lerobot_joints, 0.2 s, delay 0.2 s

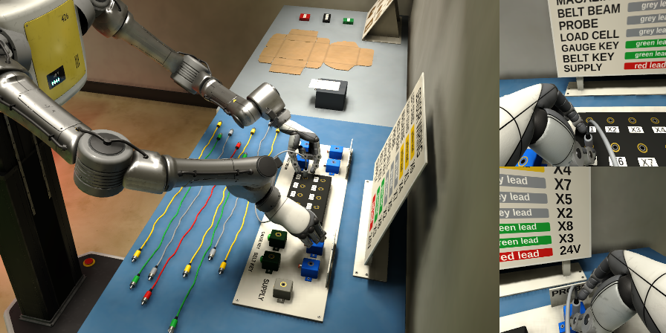R joints 66 37 -74 64 -148 44 -70, 832 -145 64, 35 39 -85, 82 -57 7, 12, tips 15 31 134, 17 70 135, 7 47 76, -11 44 69. L joints 37 28 -42 86 18 -57 82, 767 126 65, 16 -46 -87, -94 -34 0, 13, tips 15 -31 134, 16 -72 136, 7 -47 74, -11 -43 68. Torso joints 820. Base. Camera 908 -1108 926, -20 80 -57, 97 24 1
{"right_j1.pos": 65.6, "right_j2.pos": 37.2, "right_j3.pos": -73.8, "right_j4.pos": 63.6, "right_j5.pos": -148.0, "right_j6.pos": 43.6, "right_j7.pos": -69.9, "right_grip.pos": 11, "right_thumb_x.pos": 15.3, "right_thumb_y.pos": 30.7, "right_thumb_z.pos": 134.4, "right_index_x.pos": 16.8, "right_index_y.pos": 70.4, "right_index_z.pos": 135.4, "right_middle_x.pos": 6.7, "right_middle_y.pos": 46.6, "right_middle_z.pos": 76.3, "right_ring_x.pos": -10.7, "right_ring_y.pos": 43.5, "right_ring_z.pos": 68.8, "left_j1.pos": 37.4, "left_j2.pos": 27.8, "left_j3.pos": -42.2, "left_j4.pos": 85.9, "left_j5.pos": 18.5, "left_j6.pos": -57.1, "left_j7.pos": 81.6, "left_grip.pos": 12, "left_thumb_x.pos": 15.3, "left_thumb_y.pos": -30.5, "left_thumb_z.pos": 134.3, "left_index_x.pos": 16.4, "left_index_y.pos": -71.5, "left_index_z.pos": 135.7, "left_middle_x.pos": 6.8, "left_middle_y.pos": -47.2, "left_middle_z.pos": 74.3, "left_ring_x.pos": -10.7, "left_ring_y.pos": -43.3, "left_ring_z.pos": 68.4, "t1.pos": 819.8, "forward.pos": 0.0, "left.pos": 0.0, "turn_left.pos": 0.0}

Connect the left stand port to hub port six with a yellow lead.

{"right_j1.pos": 65.7, "right_j2.pos": 37.7, "right_j3.pos": -73.7, "right_j4.pos": 64.5, "right_j5.pos": -148.0, "right_j6.pos": 44.0, "right_j7.pos": -69.7, "right_grip.pos": 10, "right_thumb_x.pos": 15.0, "right_thumb_y.pos": 31.0, "right_thumb_z.pos": 134.7, "right_index_x.pos": 16.6, "right_index_y.pos": 70.1, "right_index_z.pos": 135.3, "right_middle_x.pos": 6.6, "right_middle_y.pos": 46.6, "right_middle_z.pos": 80.3, "right_ring_x.pos": -10.7, "right_ring_y.pos": 43.5, "right_ring_z.pos": 71.4, "left_j1.pos": 37.5, "left_j2.pos": 28.1, "left_j3.pos": -42.0, "left_j4.pos": 86.3, "left_j5.pos": 18.8, "left_j6.pos": -57.4, "left_j7.pos": 81.5, "left_grip.pos": 11, "left_thumb_x.pos": 14.8, "left_thumb_y.pos": -30.9, "left_thumb_z.pos": 134.3, "left_index_x.pos": 16.6, "left_index_y.pos": -69.3, "left_index_z.pos": 135.0, "left_middle_x.pos": 6.9, "left_middle_y.pos": -46.9, "left_middle_z.pos": 80.3, "left_ring_x.pos": -10.7, "left_ring_y.pos": -43.6, "left_ring_z.pos": 71.5, "t1.pos": 819.9, "forward.pos": -0.1, "left.pos": -0.1, "turn_left.pos": 0.0}
